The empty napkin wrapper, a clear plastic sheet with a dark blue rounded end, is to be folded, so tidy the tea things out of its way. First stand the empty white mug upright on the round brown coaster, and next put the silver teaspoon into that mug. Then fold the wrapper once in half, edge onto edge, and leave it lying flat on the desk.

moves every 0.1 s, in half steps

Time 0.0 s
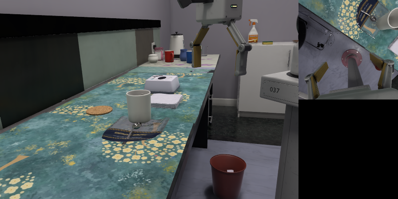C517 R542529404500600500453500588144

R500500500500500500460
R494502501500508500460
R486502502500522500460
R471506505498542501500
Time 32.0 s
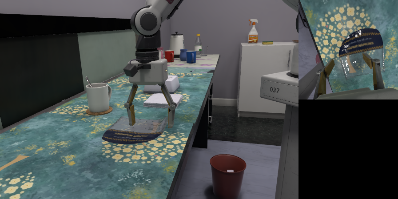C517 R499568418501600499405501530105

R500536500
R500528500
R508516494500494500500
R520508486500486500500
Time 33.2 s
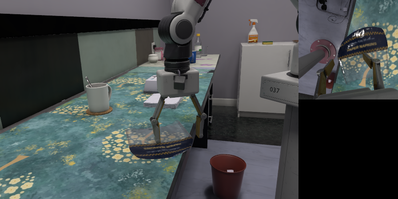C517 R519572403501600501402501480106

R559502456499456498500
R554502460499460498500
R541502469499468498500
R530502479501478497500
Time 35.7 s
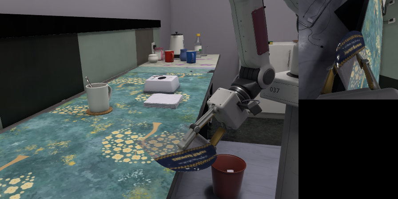C517 R525578394429560464447420472058

R492512497488500521500
R495510498491502518500
R495506498493502512500
R495504498495500509500
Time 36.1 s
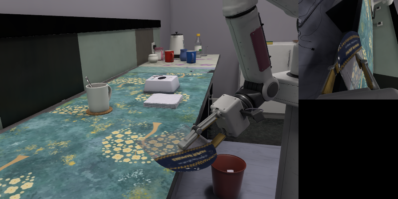C517 R524579393422548460457413478055

R495500498501500497500
R497498499507500488500
R500494500512500474500
R501492502517500465500
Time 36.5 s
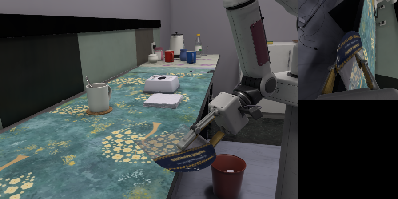C517 R524578393426556462450417475055

R502490504520500459500
R504488503522500458500
R504488503522500458500
R503488501522500458500
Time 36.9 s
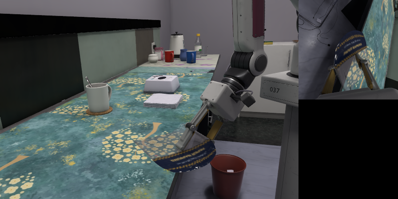C517 R524576393442576470433435466055

R501488502522500458500
R500488500522500458500
R500488500522500458500
R500488500522500458500
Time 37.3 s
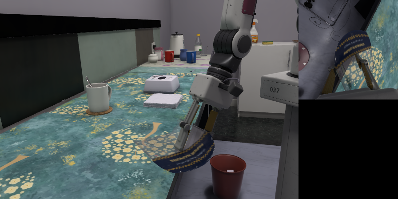C517 R524574393462590481419457459054

R500488500524500457500
R497488499522500458500
R497490499522500458500
R499490498518500460500
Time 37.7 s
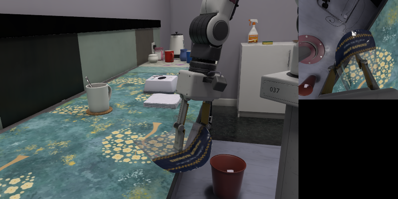C517 R523572393486599493412484455054

R499492498518500464500
R497494499516500470493
R497496499512500479500
R500500500507500488490
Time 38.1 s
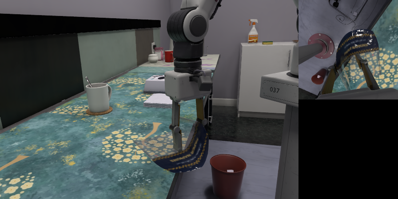C517 R523570393502600501411503454052

R500502500502500495490
R497502499501500497490
R494504496
R488504493
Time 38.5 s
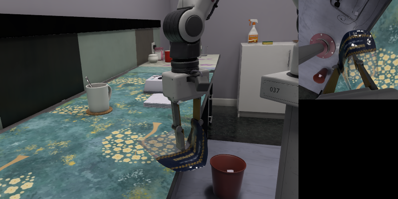C517 R522570392504600502411505454034

R488504493
hold
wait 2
R500504500500500500490
R500504500500500500490
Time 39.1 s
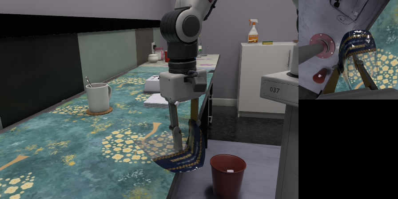C517 R521570392504600502411504454034

R501504502500500500490
R501504502500500500490
R501502502500500500490
R500502500500500500490
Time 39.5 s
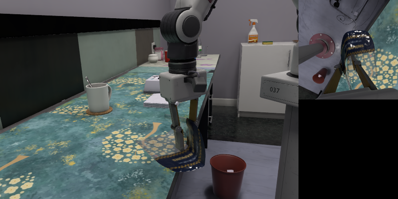C517 R521570392504600502411504454017

hold
hold
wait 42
R500500500500500500493
R496502497500500500493
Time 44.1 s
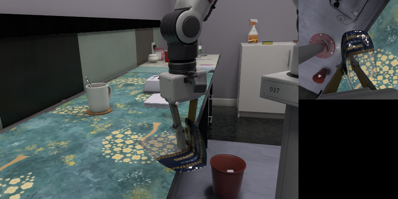C517 R521571392504600502411504454014

R488504493500500500493
R482506491500500500494
R480508490500500500495
R485506492
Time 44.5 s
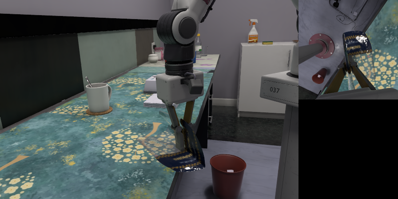C517 R518571390504600502411504454004

R491506495
hold
hold
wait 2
R494490505499504503500
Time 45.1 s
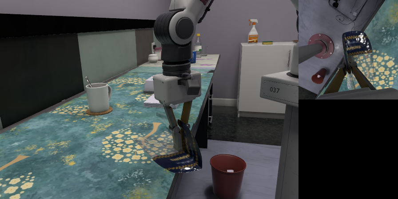C517 R517571390504600502411504454001

R486476511498510505500
R476468518498530505500
R471474523500550504500
R469486524501568502500
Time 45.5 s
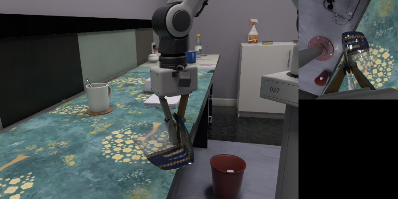C517 R514567392501600501405501468001

R469494524503578501500
R469500524502582499500
R469500524502582499500
R469500524502582499500
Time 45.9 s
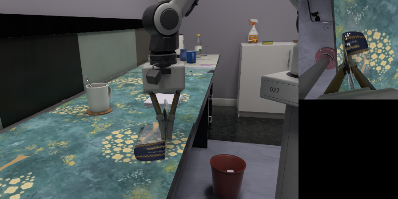C517 R508566396502600501401502515001

R470500526503582501500
R470500526503582501500
R469500524501582502500
R469500524501582502500
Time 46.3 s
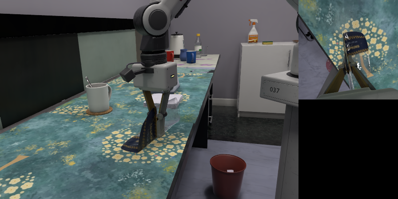C517 R503566401502600501420501560001

R471502523501582502500
R469502524501582502500
R470500526501582502500
R469500524502582504500
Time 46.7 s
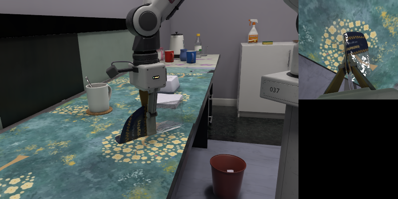C517 R498566405502600500459500591001

R469500524502582504500
R469500524501582502500
R467500525499582503500
R469500524499582503500
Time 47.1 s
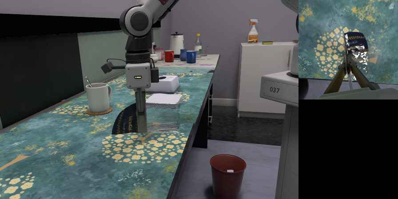C517 R493566409501600500507500600001

R469500524499582503500
R470500526499582503500
R469500524499582503500
R469500524500582500500
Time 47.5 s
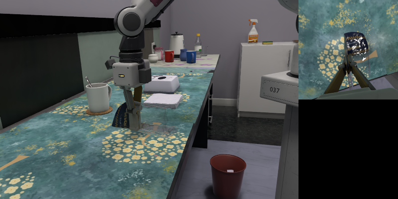C517 R487566414499600500554500584001

R467500525498582501500
R470500526498582501500
R470502526499580503500
R471504523499578503500
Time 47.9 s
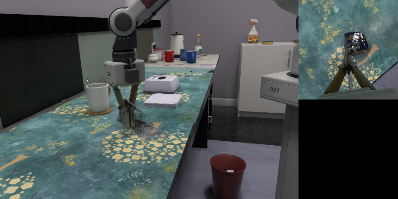C517 R482566418499600499587501549001

R475508521498570505500
R484520512495546513500
R495532507495522522500
R502528504493506532500
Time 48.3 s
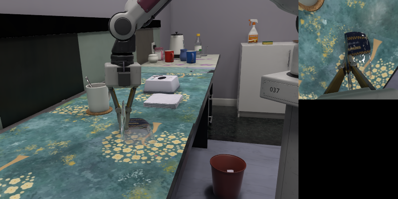C517 R479569421492600498598508519001

R505514502493502537500
R507504501492500539500
R507504501492500539500
R507504501492500539500
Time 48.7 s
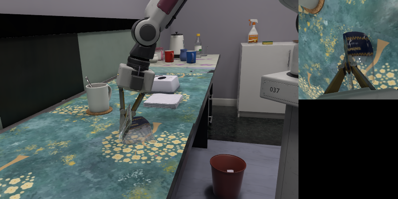C517 R479570421470595495594531517001

R507504501492500539500
R507506501491500542500
R507506501491500542500
R508506503493500541500
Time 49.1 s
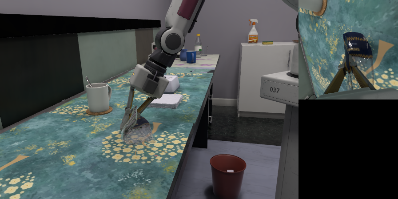C517 R480570421448585490583553515001

R507506501492500539500
R507506501492498539500
R507506501493498541500
R507506501493500541500
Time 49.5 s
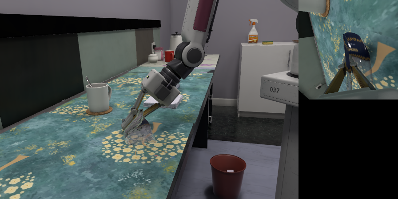C517 R482570421429569486568572512001

R507506501493500541500
R507506501493500541500
R507506501492500539500
R505504502495500527500
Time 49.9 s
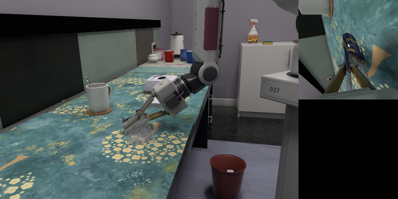C517 R483571422415550484549587509001

R503504501498500514500
hold
hold
hold
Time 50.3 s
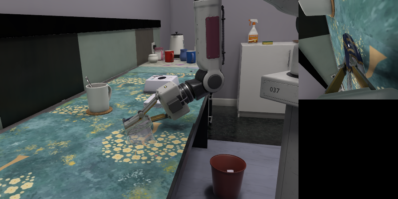C517 R483571422412544484543590508001

R500500500500500500516
R500494500500500500535
R497484499
R497476499500500500540
R500472500501500497536
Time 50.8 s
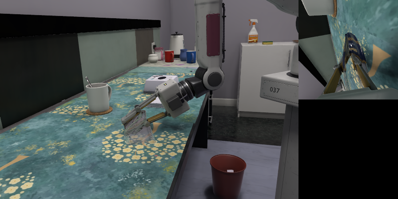C517 R483568422411543484543590508038

R503476501502500495500
R517476503501500493500
R538478506501500488500
R569478513505500478500
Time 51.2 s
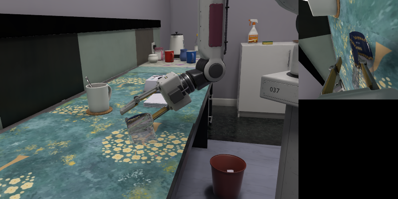C517 R486564422413547484547588508050

R586472516507498468500
R577470516509498458500
R556470511509500454500
R529470506509500454500
